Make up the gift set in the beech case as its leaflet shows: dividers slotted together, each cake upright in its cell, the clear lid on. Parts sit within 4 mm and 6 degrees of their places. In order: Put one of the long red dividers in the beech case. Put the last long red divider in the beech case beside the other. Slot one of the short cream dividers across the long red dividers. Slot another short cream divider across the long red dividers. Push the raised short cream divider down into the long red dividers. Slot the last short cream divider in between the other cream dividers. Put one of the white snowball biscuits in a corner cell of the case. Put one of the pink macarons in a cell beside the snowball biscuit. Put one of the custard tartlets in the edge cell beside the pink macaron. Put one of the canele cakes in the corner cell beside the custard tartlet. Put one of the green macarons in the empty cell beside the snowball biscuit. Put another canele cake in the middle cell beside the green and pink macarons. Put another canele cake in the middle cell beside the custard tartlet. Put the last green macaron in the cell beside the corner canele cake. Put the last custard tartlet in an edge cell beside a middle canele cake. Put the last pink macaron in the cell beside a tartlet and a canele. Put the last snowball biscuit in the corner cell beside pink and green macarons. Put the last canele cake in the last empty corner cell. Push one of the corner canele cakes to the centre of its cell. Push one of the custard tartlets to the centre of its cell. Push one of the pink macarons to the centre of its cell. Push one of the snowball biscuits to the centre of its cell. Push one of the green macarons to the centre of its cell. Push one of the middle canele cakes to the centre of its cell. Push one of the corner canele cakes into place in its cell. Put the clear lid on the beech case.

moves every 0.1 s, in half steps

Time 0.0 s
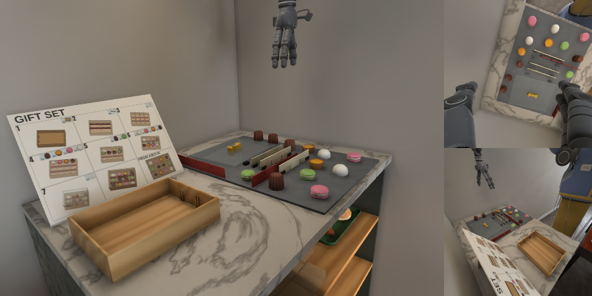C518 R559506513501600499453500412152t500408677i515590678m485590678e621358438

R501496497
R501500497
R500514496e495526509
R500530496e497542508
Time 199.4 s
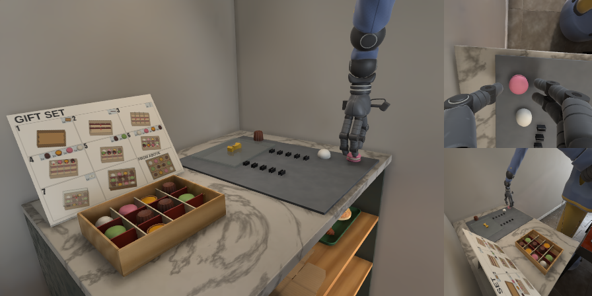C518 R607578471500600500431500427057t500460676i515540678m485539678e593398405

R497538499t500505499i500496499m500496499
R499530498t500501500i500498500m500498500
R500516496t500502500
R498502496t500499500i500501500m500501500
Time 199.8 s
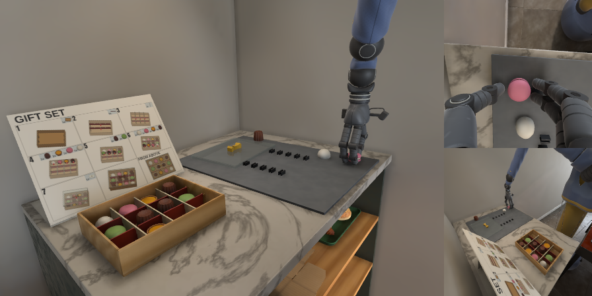C518 R607584471500600500431500427052t500462676i515537678m485537678e593403408

Ri500500501m500500501
Rt500499500
Rt500504500i500496500m500496500
Rt500511501i500488500m500488500
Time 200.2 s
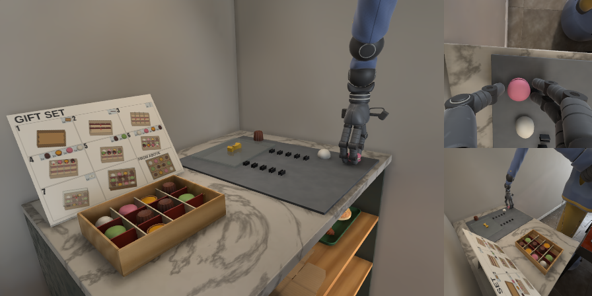C518 R607584471500600500431500427050t500463676i515536678m485535678e593403408

Rt500511501i500487500m500487500
Rt500511500i500488500m500489500
Rt500505499i500496499m500496499
Rt500512495i500492497m500492497
R499496498t500518493i500488495m500488495
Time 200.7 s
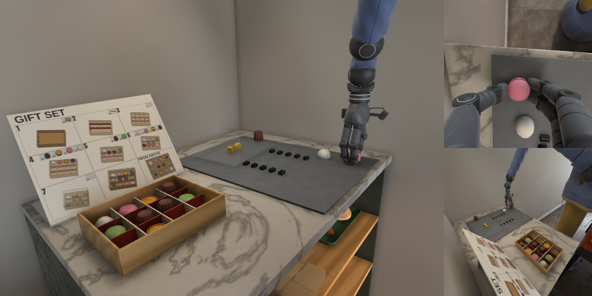C518 R607584471500600500431500427035t500470677i515528679m485527678e593403408

R499478498t500519493i500486495m500487495
R498458496t500520493i500484495m500484495
R500448496
R500452496
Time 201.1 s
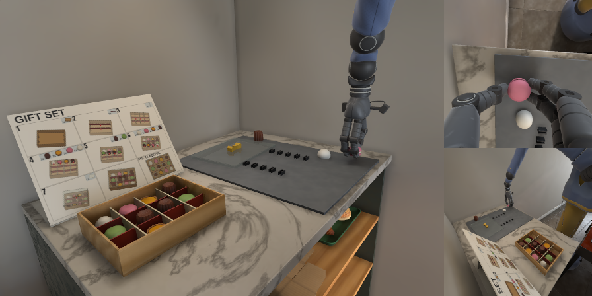C518 R607578471500600500431500427033t500472676i515528678m485527678e593398405

R499470498
R500488500
Ri500489497
Ri500492498m500481494
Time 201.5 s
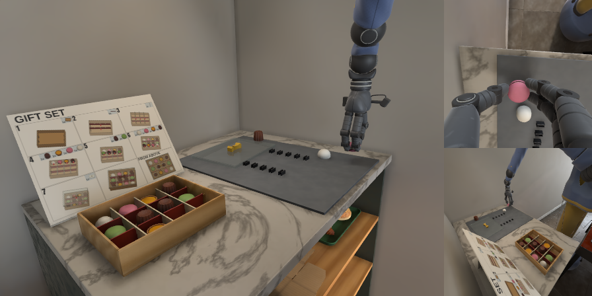C518 R607574471500600500431500427031t500472676i515522677m485529679e592396403

R498496496
R497492495
R495482494
R486470489
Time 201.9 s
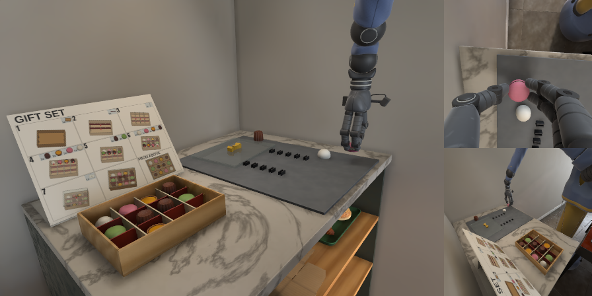C518 R607573470500600500431500427031t500472676i515523677m485529679e592394403

R460462473
R431460456
R412470443
R399484436
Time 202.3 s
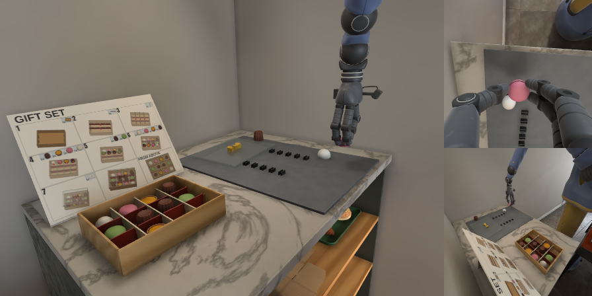C518 R594566463500600500431501427031t500472676i515523677m485529679e587385397

R394494434
R395496432
R395498432
R393498433
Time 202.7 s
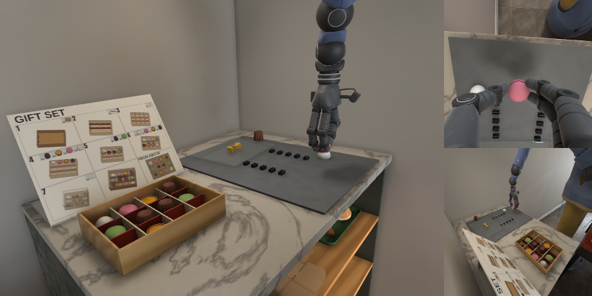C518 R572566449500600501431501427031t500472676i515523677m485529679e579380395

R393498433
R395498432m500479493
R394496430
R394496430
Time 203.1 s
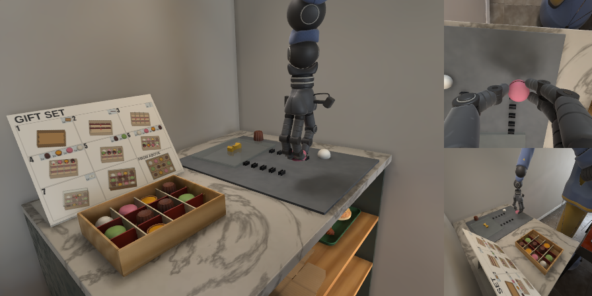C518 R549566435501600501431501427031t500472676i515523677m485529679e571377394

R393498433
R393498433
R396498433
R396498433
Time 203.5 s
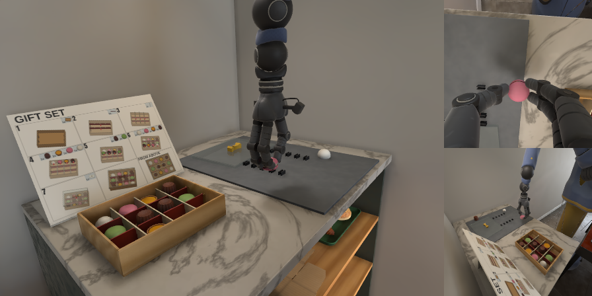C518 R526566421501600501431501427031t500472676i515523677m485529679e562377395

R395498432498502501500
R395498432
R397498431
R397498433
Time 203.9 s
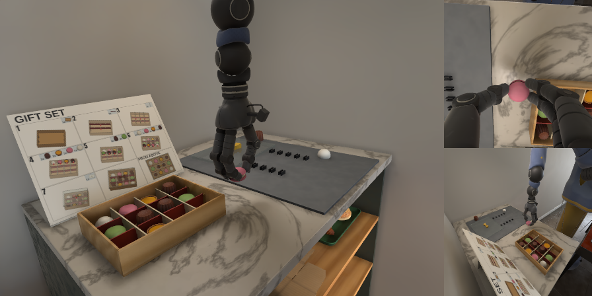C518 R504566407501600500431501428031t500472676i515523677m485529679e552380399

R397498433
R397500431i500493499e436534525
R403506434e435540526
R413510442499500503500e440546527
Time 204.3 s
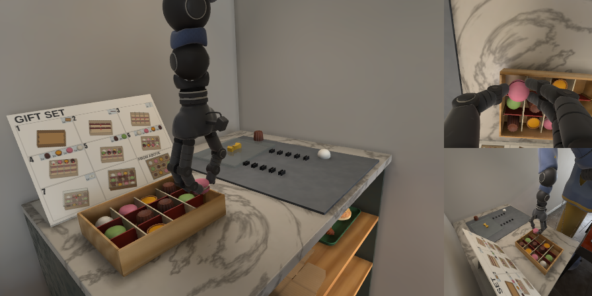C518 R482566394501600500431501428031t500472676i515523677m485529679e539386403

R437514458e452542526
R463512474
R485506487
hold
